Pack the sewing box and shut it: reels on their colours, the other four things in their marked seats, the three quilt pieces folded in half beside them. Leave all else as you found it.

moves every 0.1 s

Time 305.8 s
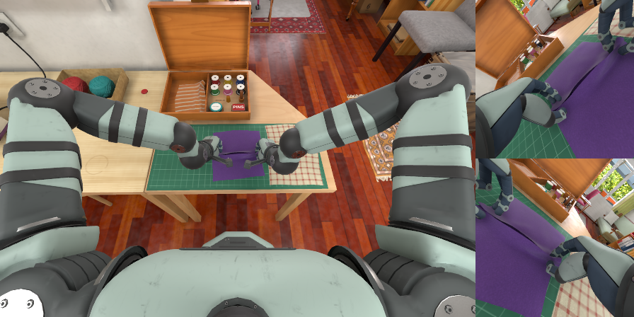C562 R523651334479598505503495600001t514539598i518550602m505555601r492534553e580556309 L487650336516599503497504400006t515465599i518450602m505443602r492466553e425562307 E500562

R499500498t500507498i500491499m500491499r500500498 Lt502477491i499513497m500514497r500500498
R500499496t500498503i500493500m500498502r500500498 L500500496t500494499i500508499m500508499r500500498
R500499496t499493504i500495500m500501503r500500498 Lt499500502i500506500m500504501r500500498
Ri500495500m500500502r500500498 Lt499504502i500505500r500500498
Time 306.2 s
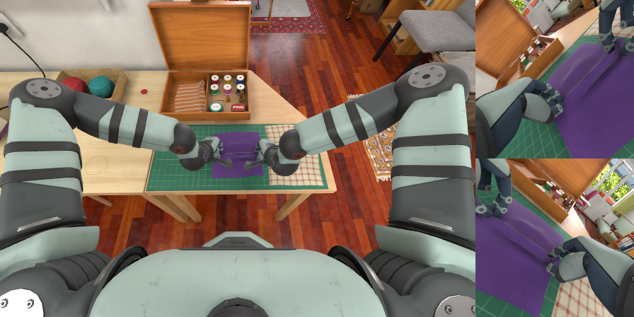C562 R523650333479598506503495600002t514535601i519547604m505553603r492534550e580556309 L487650335516599504497504400000t514463600i520452604m505449602r492466551e425562307 E500562

Rt499495502r500500498 Lt499505502m500500501r500500498
Rt500496501i500499500r500501498 Lt499505502i499503500m500500501r500500498
Rt500496501m500500501 Lt499505502r500499498
Rt500496502i500501501r500501501 Lt499505502i500500501m500499502r500499500
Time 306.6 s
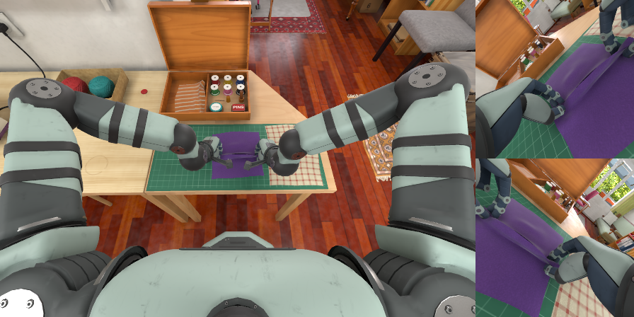C562 R523650333479598506503495600006t513530603i519545604m505552603r492535548e580556309 L487650335516599504497505400004t513468602i519454604m505449603r492466548e425562307 E500562

Rr500500502 Lr500499501
Rt500497502m500501502r500500503 Lt499504501r500500502
Rt500497501 L500502497r500500503
Rt500498501i500499500m500499501r500500502 Lt500502501i500501500
Rt500505498i500496498m500496499 Lt500495499i499504499m500502500
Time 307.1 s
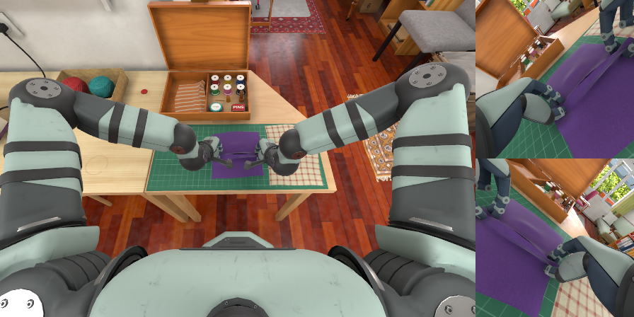C562 R523650333479598506503494600006t513530604i519546605m505552604r492535552e580556309 L487649335516599504497505400006t513470603i520454605m505449604r492465552e425562307 E500562

Rt501513495i499492497m500493498r500500499 Lt501487496i499508497m500506499r500500499
Rt502518492i498490496m500490496r500500498 Lt502482493i498510496m500509497r500500498
Li498510496
Rm499494498r500500498 Lt502484493i498511495m500507497r500500498
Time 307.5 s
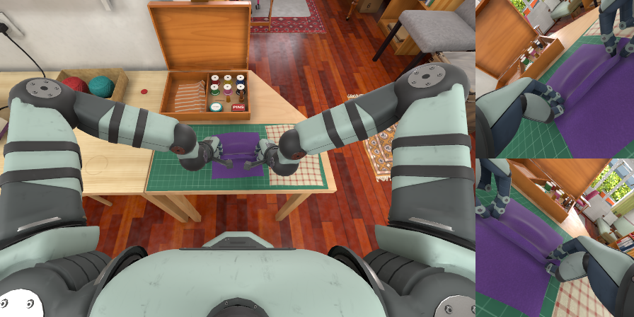C562 R523651333479598506503495600000t513534602i519544605m506547602r492535550e579556309 L487649335516599504497505400000t513466602i520454605m505452603r492465550e425562307 E500562

Rt502515494i498490496m499494498r500500498 Lr500500498
Lm499507497
Rr500501498 Lt502484493i496511496r500499498
Rt502516493i497489496m500494498 Lm499506498
Rm500493498 Li497512495
Rr499501499 Lt502484493i498513495m500506498
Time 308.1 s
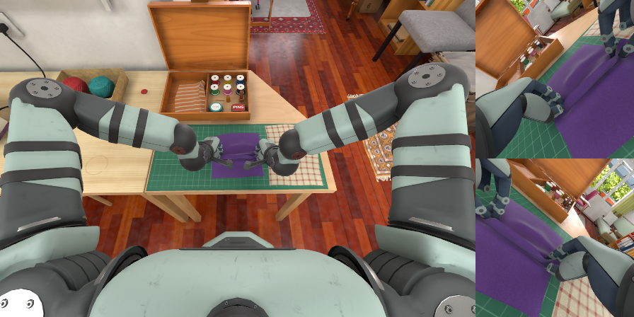C562 R523650333479598506503495600000t513535603i519544605m505546603r492536547e579556309 L487649335516599504497504400000t513465602i520455605m504455603r492464547e425562307 E500562

Ri498488495
Rt502517492m499493497 Lt502483493
hold
Li496513495m500506497
R500502498i495490496 Lt501482492
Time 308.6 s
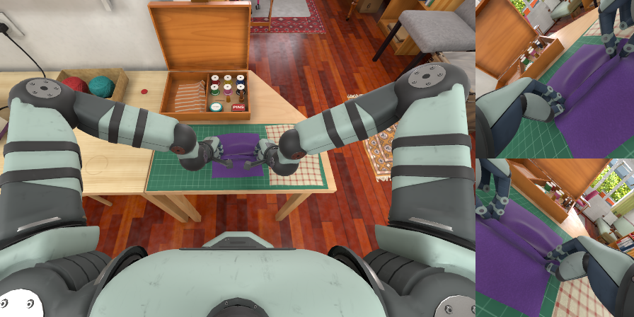C562 R523650333479598506503495600000t513535603i522542605m505546603r491536547e580556309 L487649335516599504497505400000t514466603i521455606m505456603r492464547e425562307 E500562

hold
hold
R500500498t503516493 L499501498
R500499498t503516494m500494498 L499499498t501483493
R501496498t503515494i497490496 L499497498t501484493m499505498
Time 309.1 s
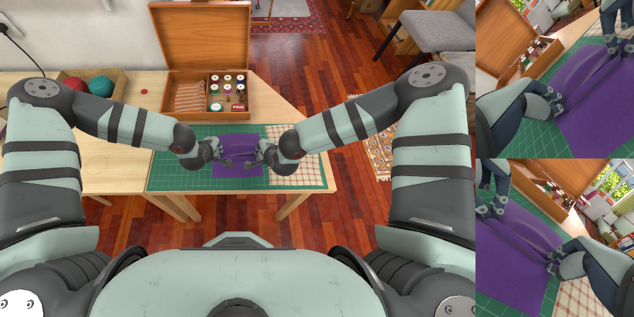C562 R523650333479598505503495600000t512535603i521543606m505546604r491536547e579556309 L487649335516599504497504400000t514465603i522456606m505456603r492464547e425562307 E500562

R501493498 L500494498i496512495
R500491499t502510497i497492497m500496499 L500491499t501485494
R499489499t501505499i497495498m500498500 L500490499t501486494
R500489499 L500490499e499496499
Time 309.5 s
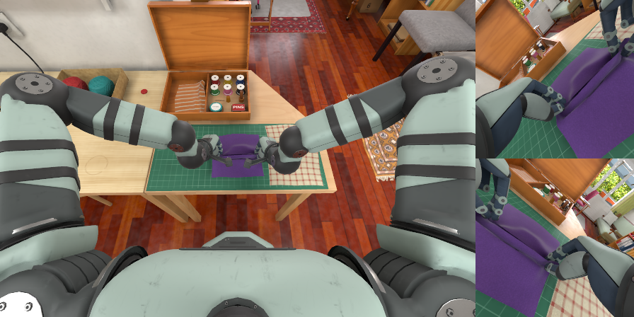C562 R523646332479598505503495600000t512534604i521543606m506546605r491536547e579553308 L487645335516599504497504400000t514464603i522457605m504456603r492464547e425559307 E500562

R500491499t501506498i498494498 L500490499i495510496e499496499
R500494500 Le498498499
hold
Rm499497499
hold
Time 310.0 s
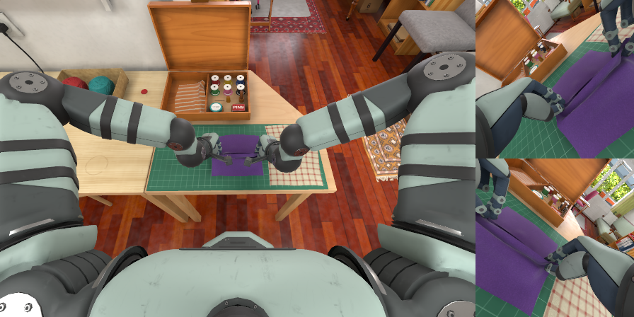C562 R523645333479598505503495600000t512534604i521542606m505546605r491536547e580551308 L487644335516599504497504400000t513464603i520457606m504457603r492464547e424558306 E500562

hold
R500494498 L500493499
R500487499 L500487499t502487495
R500480499e505487494 L500480499
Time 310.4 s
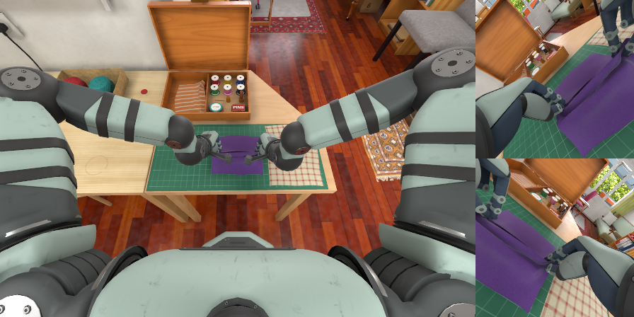C562 R523641333479598505503495600000t512533604i521542606m505546605r491536547e580549307 L487640334516599503497504400000t513464603i520457606m504457603r492464547e424556306 E500562

R500475499e506484492 L500475499
R501472500r500500501e504482491 L500472499
R501471500 L500471500
R500470499 L500470500
